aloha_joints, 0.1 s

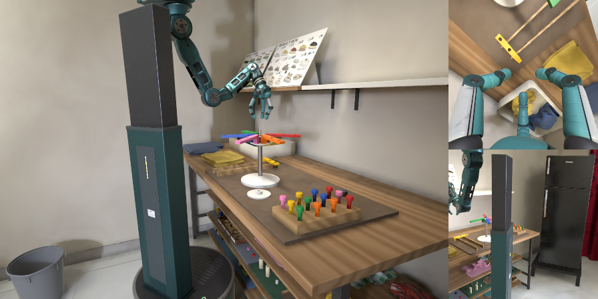R joints 35 18 108 -39 -108 -131, 357 -275 277, -4 3 -100, 25 97 1, 50, tips 0 -33 153, 29 17 152, -29 17 152. Torso joints 838. Base. Camera -854 -872 401, 80 55 -21, 56 -83 -3
[0.610, 0.322, 1.894, -0.689, -1.891, -2.283, 0.34, 0.000, -0.033, 0.153, 0.029, 0.017, 0.152, -0.029, 0.017, 0.152, 0.838, 0.000, 0.000, 0.000]

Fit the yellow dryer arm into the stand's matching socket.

[0.610, 0.328, 1.901, -0.692, -1.901, -2.292, 0.34, 0.000, -0.033, 0.153, 0.029, 0.017, 0.152, -0.029, 0.017, 0.153, 0.825, 0.000, 0.000, 0.000]
